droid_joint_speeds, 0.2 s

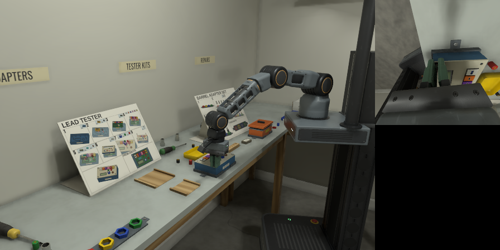R joints -39 74 50 0 57 149, 534 386 60, 0 0 -100, 94 -33 0, 8. Torso joints 584. Base. Camera 479 1469 540, 15 -95 -28, -99 -16 -1

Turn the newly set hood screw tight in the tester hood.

[0.00, 0.01, -0.01, 0.00, 0.01, 0.46, 1.00, 0.000, 0.000, 0.000, 0.00]
